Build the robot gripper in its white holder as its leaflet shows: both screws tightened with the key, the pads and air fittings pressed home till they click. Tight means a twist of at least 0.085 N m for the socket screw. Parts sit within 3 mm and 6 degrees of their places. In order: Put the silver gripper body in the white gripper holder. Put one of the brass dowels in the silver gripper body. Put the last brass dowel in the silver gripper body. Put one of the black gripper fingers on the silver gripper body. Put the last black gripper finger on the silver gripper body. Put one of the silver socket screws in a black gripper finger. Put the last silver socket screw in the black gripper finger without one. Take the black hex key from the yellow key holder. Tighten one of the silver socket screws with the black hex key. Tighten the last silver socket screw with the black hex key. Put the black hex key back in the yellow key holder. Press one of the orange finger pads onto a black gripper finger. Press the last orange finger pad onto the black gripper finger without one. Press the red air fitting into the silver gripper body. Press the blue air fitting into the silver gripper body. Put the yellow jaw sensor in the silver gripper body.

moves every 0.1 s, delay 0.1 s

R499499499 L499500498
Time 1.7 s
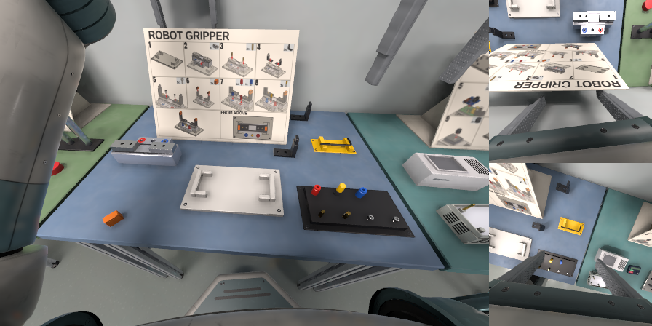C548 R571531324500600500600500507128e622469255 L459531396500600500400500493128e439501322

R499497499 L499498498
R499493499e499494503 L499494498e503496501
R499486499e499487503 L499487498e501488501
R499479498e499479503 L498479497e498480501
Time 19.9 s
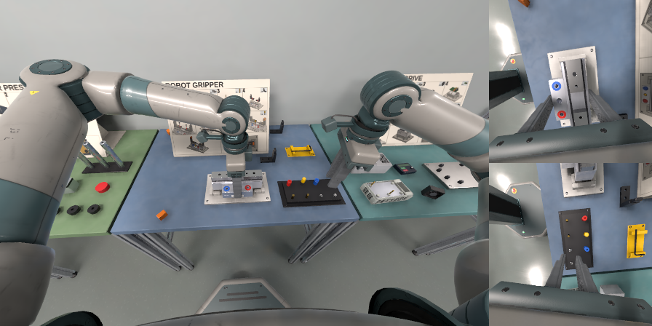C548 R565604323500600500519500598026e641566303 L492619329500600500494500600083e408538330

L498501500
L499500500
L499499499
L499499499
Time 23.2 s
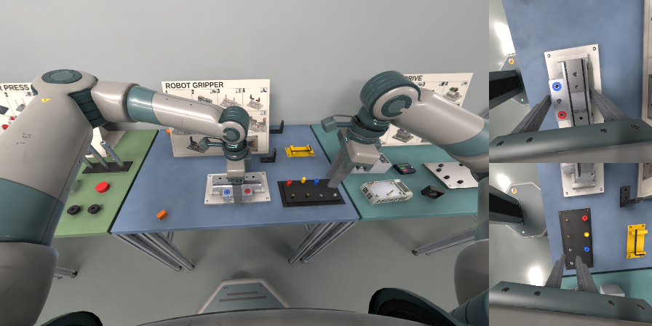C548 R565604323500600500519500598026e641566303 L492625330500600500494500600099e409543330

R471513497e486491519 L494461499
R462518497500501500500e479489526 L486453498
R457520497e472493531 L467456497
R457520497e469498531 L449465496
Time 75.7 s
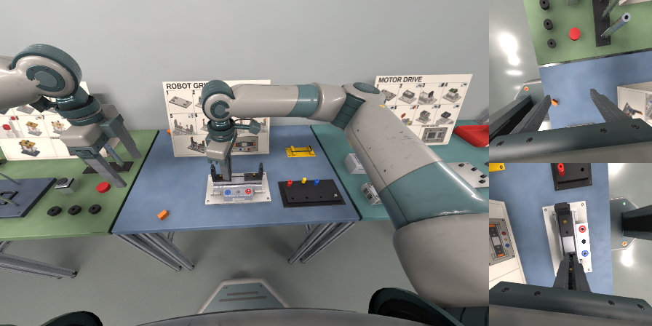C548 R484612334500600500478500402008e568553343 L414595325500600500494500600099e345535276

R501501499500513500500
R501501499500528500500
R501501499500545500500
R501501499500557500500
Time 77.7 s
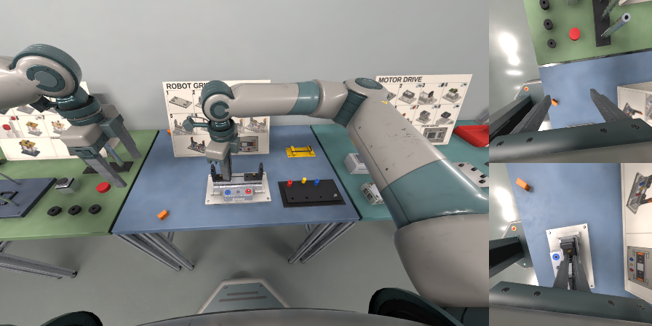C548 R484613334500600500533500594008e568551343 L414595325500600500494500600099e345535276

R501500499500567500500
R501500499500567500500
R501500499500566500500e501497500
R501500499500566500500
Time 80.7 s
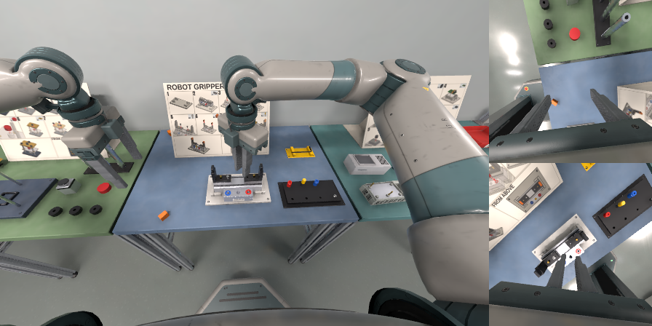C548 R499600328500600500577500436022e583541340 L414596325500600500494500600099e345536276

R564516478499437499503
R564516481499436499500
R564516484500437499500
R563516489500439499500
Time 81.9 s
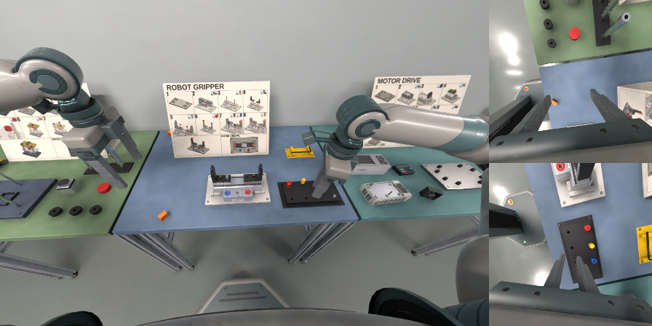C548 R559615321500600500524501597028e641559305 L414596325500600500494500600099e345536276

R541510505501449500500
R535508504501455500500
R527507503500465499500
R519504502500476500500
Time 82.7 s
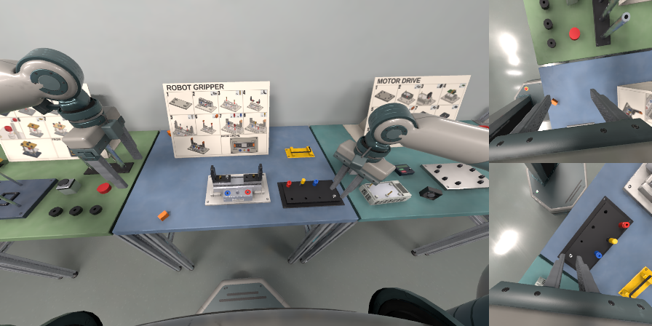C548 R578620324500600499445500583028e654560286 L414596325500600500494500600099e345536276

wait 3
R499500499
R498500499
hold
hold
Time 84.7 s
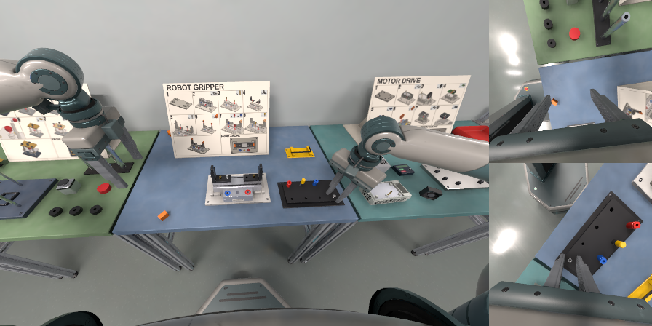C548 R577628324500600500444500583028e653563286 L414596325500600500494500600099e345536276

hold
hold
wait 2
R499488499
R496475499500499500500
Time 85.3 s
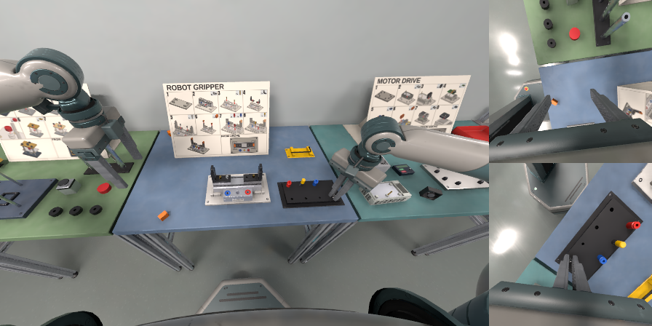C548 R577628324500600500444500583008e653563286 L414596325500600500494500600099e345536276

R480463502500493500500e486486526
R462458504500485500500
R444459507500472499500
R434462509500461500500
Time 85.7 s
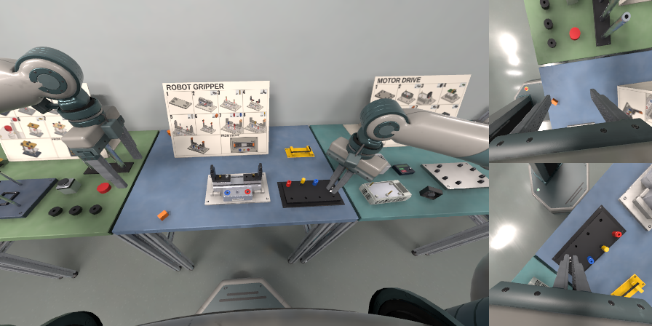C548 R570616325500600501436499577008e650559293 L414595325500600500494500600099e345536277

R429466510500450500500
R427467510500443500500e436483565 Le500501501
R427467509500439500500e435471558
R427467509500438500500e433468551
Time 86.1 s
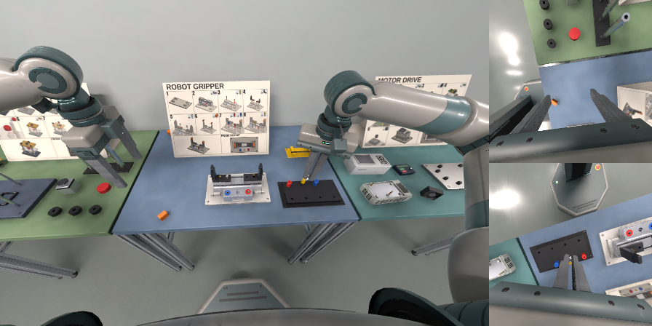C548 R546604328500600500404500529008e631555315 L414595325500600500494500600099e345536276

R427468509500438501500e432462542
R427469509500438501500e431469537
R427476510500438501500e429477532
R429487509500438501500e430486527
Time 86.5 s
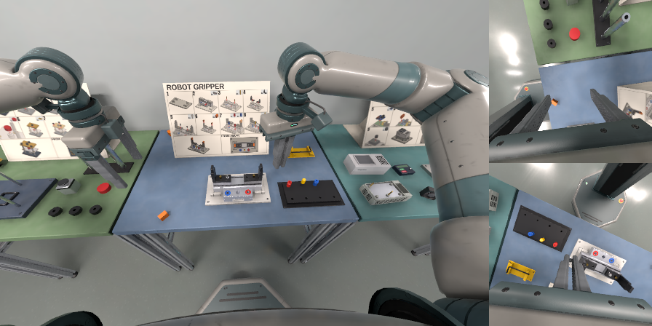C548 R522594332501600500409501458008e608543331 L414596325500600500494500600099e345536276

R441510508500442501500e443498520
R457530505500448501500e461513514
R477542502500459501500e480527509
R491542501500471502500e493529504
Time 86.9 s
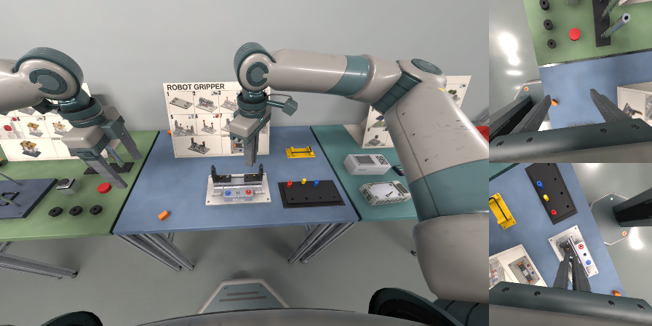C548 R502598334501600499455500411008e587540339 L414596325500600500494500600099e346536276

R499532500501484501500e500525502
R501522499501493501500e501516500
Le500497500
R501505499
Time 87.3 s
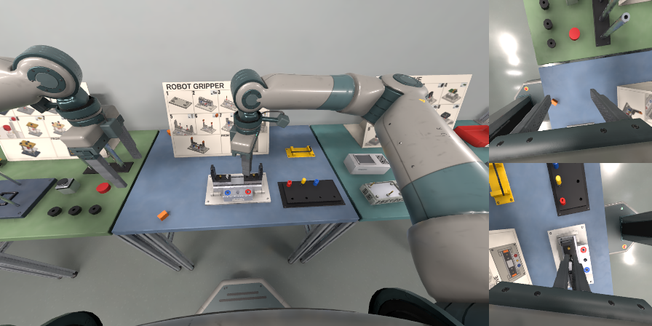C548 R500607334500600500473500404008e585547340 L414595325500600500494500600099e345535276

hold
hold
hold
hold
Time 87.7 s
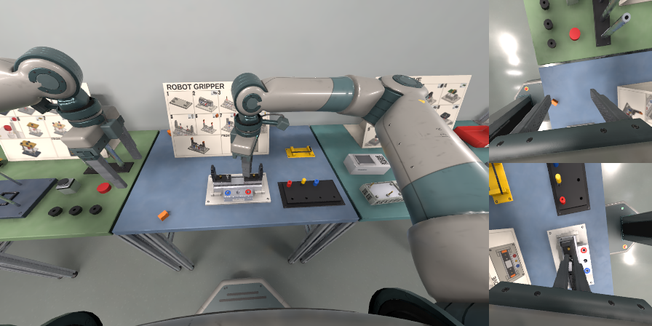C548 R501609335500600500473500404008e585548340 L414596325500600500494500600099e345535276

hold
hold
R502499499
hold
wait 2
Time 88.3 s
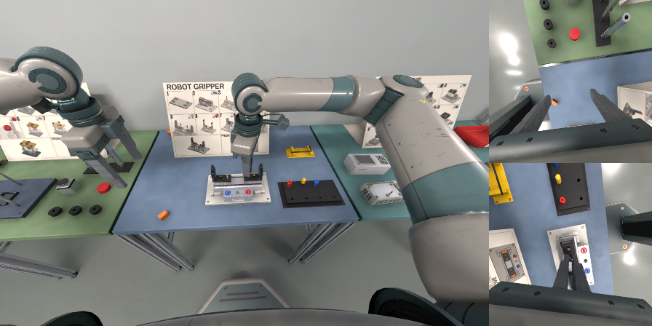C548 R501609335500600500473500404008e585548340 L414596325500600500494500600099e345535276

R501501499
R501502499
R501504499
R501504499
R501504499
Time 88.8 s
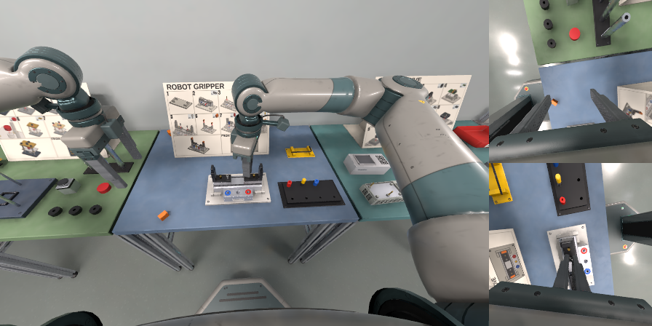C548 R501610335500600500473500404008e586549340 L414596325500600500494500600099e345535276

R501503499
R501503499
R501502499
hold
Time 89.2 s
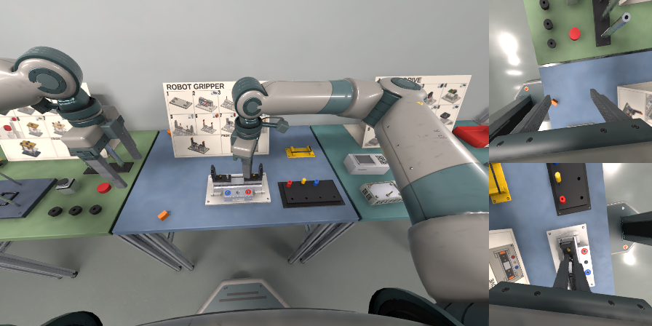C548 R501611335500600500473500404008e586550340 L414596325500600500494500600099e345535276

R501500499
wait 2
R501501499
R501503499
R501504499
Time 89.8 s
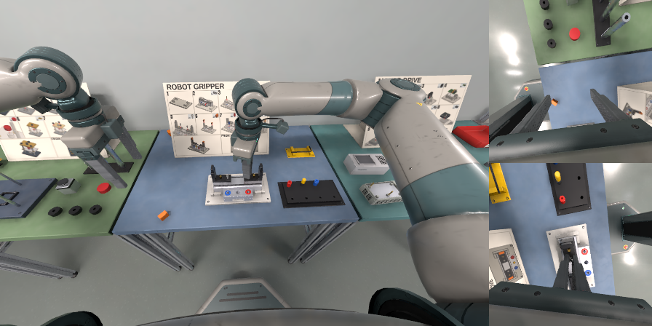C548 R501612335500600500473500404008e586550340 L414596325500600500494500600099e345535276

R501504499
hold
hold
R501500499500499500500
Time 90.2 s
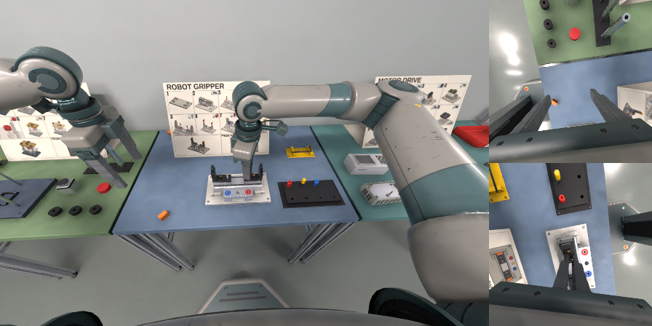C548 R501613335500600500473500404008e586551340 L414596325500600500494500600099e345535276

hold
R501500499500507500500
R501500499500520500500
R501500499500536500500
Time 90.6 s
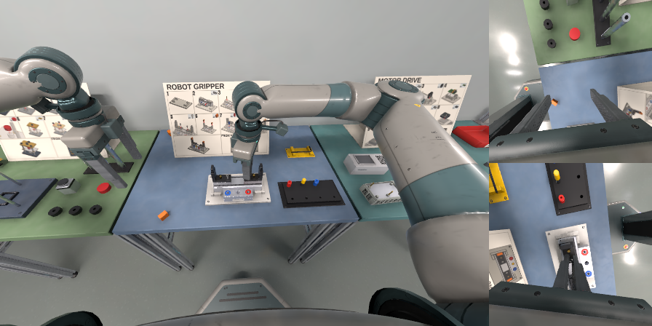C548 R501613335500600500470500405008e586551340 L414596325500600500494500600099e345535276

R501500499500551500500
R501500499500560500500
R501500499500565500500
R501500499500567500500
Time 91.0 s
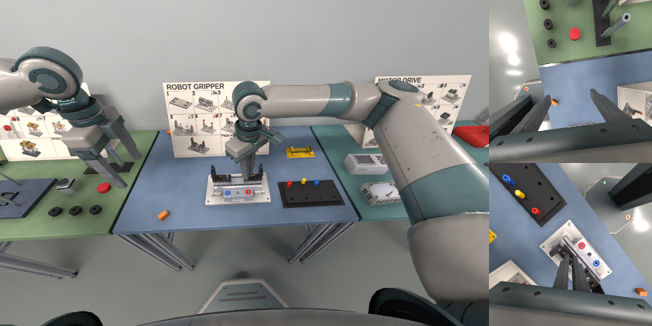C548 R501613335500600500423500436008e586551340 L414596325500600500494500600099e345535276

R501500499500567500500
R501500499501567500500
R501500499501567500500
R501500499500567500500e498497500
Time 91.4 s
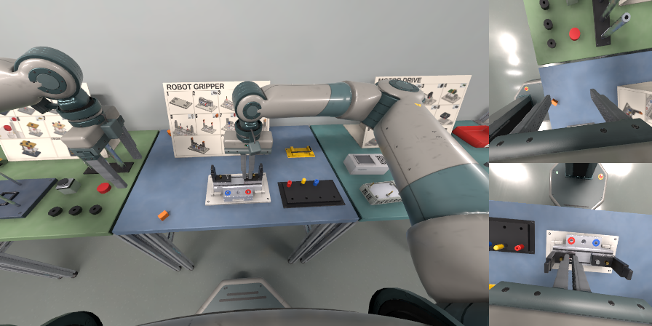C548 R501613335500600500400500510008e586551340 L414596325500600500494500600099e345535276

R501500499500566500500
R501500499500566500500
R501500499500567500500
R501500499500567500500e499496500
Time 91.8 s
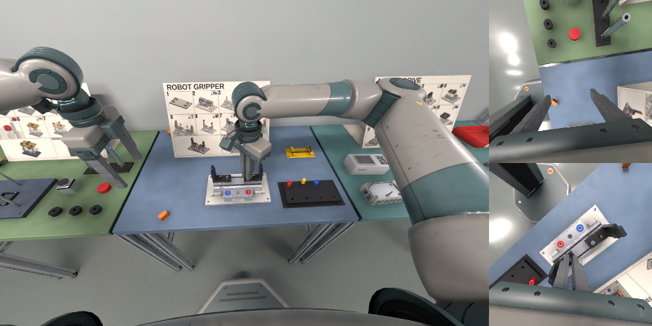C548 R501614335500600500436500577008e586550340 L414596325500600500494500600099e345535276

R501500499500567500500
R501500499500566500500
R501500499500567500500
R501500499500567500500
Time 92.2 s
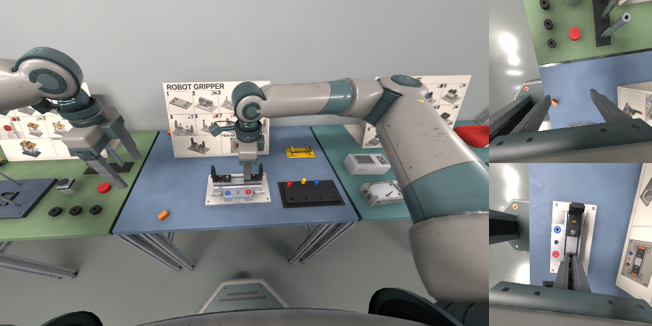C548 R501614335500600500509500600008e585548340 L414596325500600500494500600099e345535276

R501500499500567500500
R501500499500566500500e499496500
R501500499500566500500
R501500499500567500500
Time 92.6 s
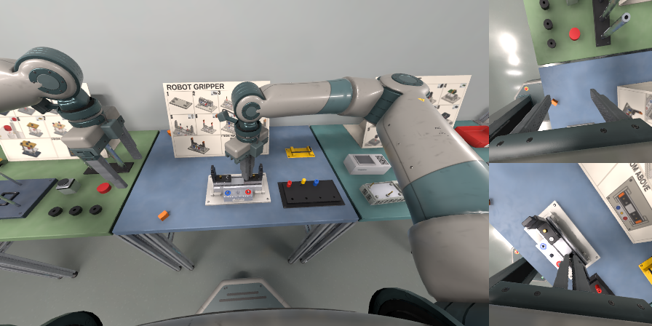C548 R501614335500600500576500564008e585548340 L414596325500600500494500600099e345536276

R501500499500567500500
R501500499500567500500e502494499
R501500499500567500500
R501500499500567500500
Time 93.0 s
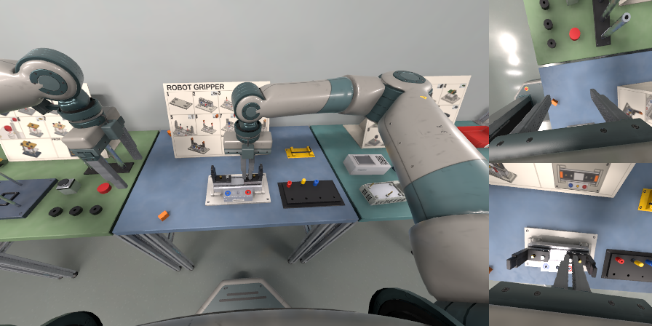C548 R501613335500600500600500492008e585545340 L414596325500600500494500600099e345535276

R501500499501567500500
R501500499501562500500
R501500499501553500500
R501500499500539500500
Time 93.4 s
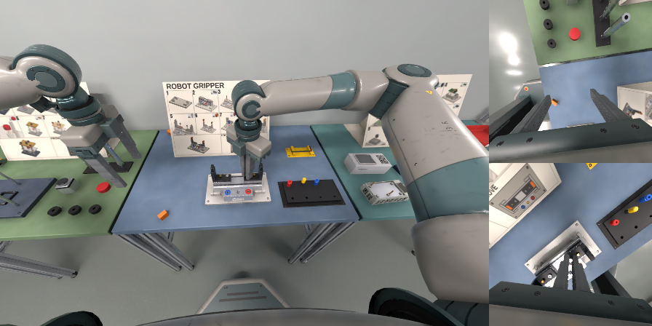C548 R501613335500600500566500425008e585543340 L414595325500600500494500600099e345535276

hold
R501500499500509500500
hold
hold
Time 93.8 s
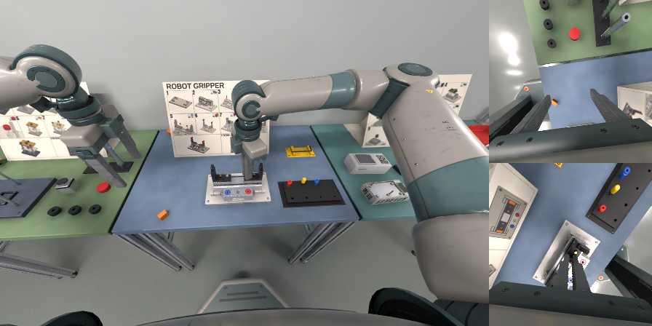C548 R501613335500600500544500410008e585542340 L414595325500600500494500600099e345535276

hold
R501500499500500501514
R501500499500500501511
hold
hold
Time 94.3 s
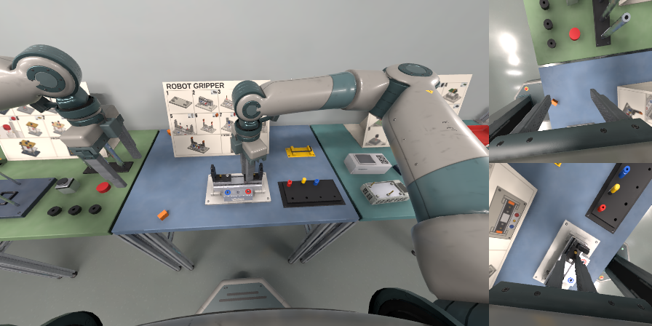C548 R501613335500600500544500410019e586542339 L414595325500600500494500600099e345535276

hold
hold
R501488499
R502475500
R505456502500501501500
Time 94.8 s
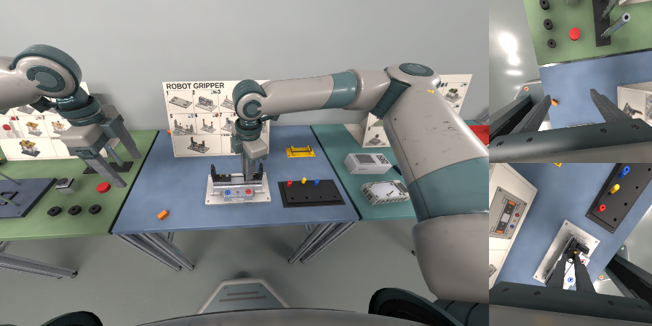C548 R501611334500600499544500410019e586542339 L414595325500600500494500600099e345535276

R511446506500502502503
R526452517500504504500
R542469528500506505500
R554494536499508507500
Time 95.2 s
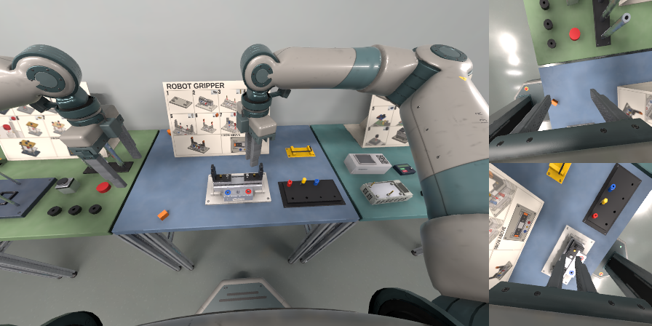C548 R506596338497600500542501409022e591534337 L414595325500600500494500600099e346535276

R558513539499509507503e562522476
R558524539498509508500e558526474
R557527539499509508500
R557529539499509508500
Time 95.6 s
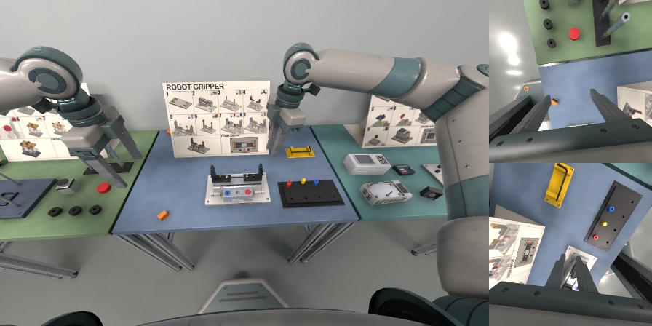C548 R524600352488599498532502405025e611540329 L414596325500600500494500600099e345535276

R558529539499509508500
R558529539498510508500
R557528538498510508503
R552526536498509508500
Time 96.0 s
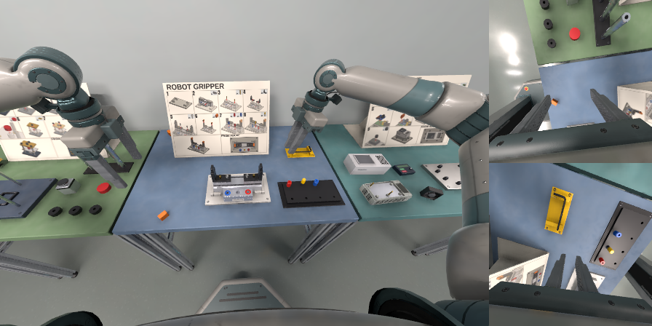C548 R543610365478597498521502402025e626549319 L414595325500600500494500600099e345535276

R547523532498509508500
R539519527498508507500
R532515521498507506500
R522510515499505504500
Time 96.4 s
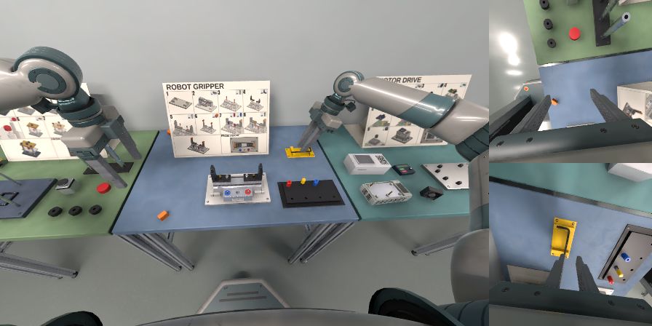C548 R559618376469595497511500401028e634556313 L414595325500600500494500600099e345535276

R514507509e501501499
R507503505500502501500e500498500
Re499498501
R501499500
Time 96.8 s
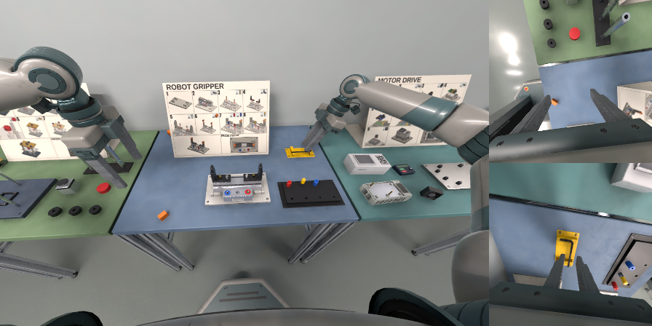C548 R564620380466594497507500400028e635558312 L414595325500600500494500600099e345535276

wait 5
R499499499
hold
hold
R496506498
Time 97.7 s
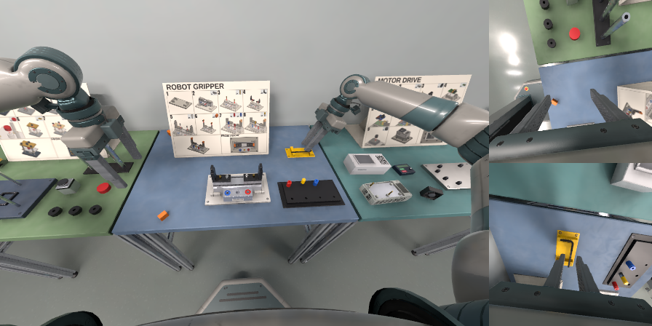C548 R564620380466594497507500400028e635558312 L414595325500600500494500600099e345535276

R494513498
R492519498
R493519499
R494516499
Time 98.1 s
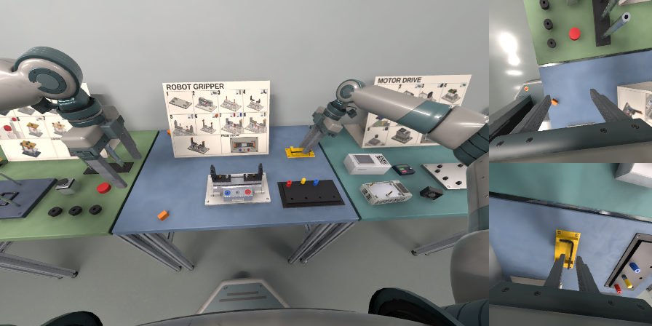C548 R562625380466594497507499400028e634559312 L414595325500600500494500600099e345535276

R496511499
R497505498
hold
hold
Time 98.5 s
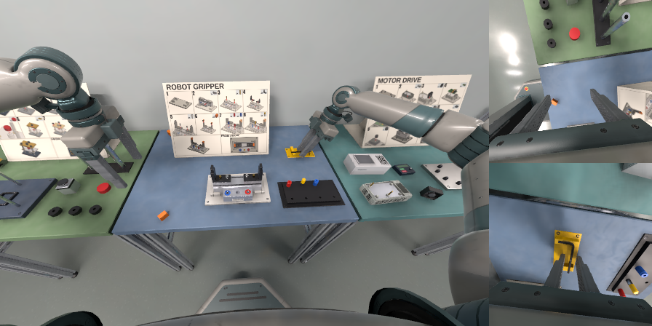C548 R560629380466594497507500400028e634561313 L414595325500600500494500600099e345535276

hold
R500499499501501500472
hold
hold
R501499500500500500500
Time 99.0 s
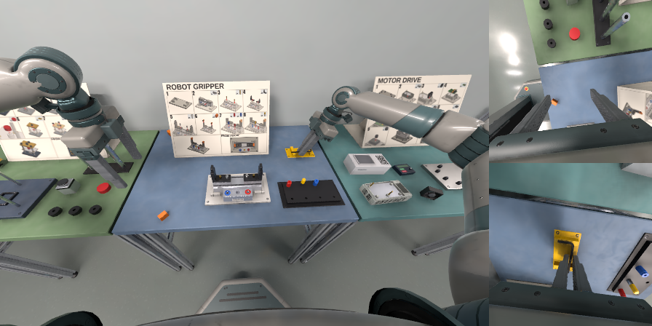C548 R560629380465594498506500400005e634561312 L414595325500600500494500600099e345535276

hold
hold
R500499499
hold
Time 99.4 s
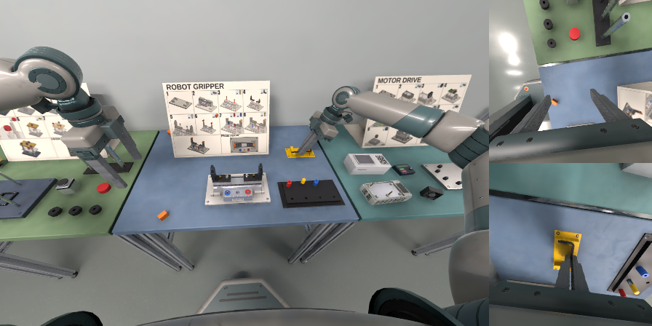C548 R560629380466594498506500400004e634561312 L414595325500600500494500600099e345535276

hold
R500490498
R498480497500499500500
R492471492502494501500
R485468486504488503500 L502499499500500499497
R477468479508479507500 L511496500500502499500
